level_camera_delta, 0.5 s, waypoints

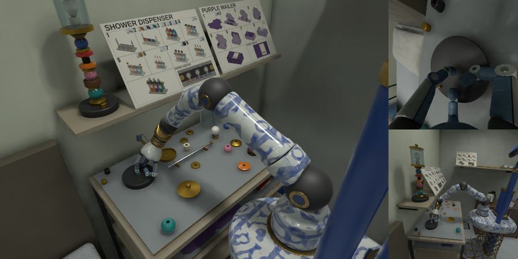R -264 696 769, -57 79 -23, 73 61 30, 9, tips 0 0 147, 16 9 108, -16 9 108. Base. Camera 734, -3 54 84, 100 5 0

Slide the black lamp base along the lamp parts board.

R509501475500500500499t500500500i500500500m500500500 B500500499
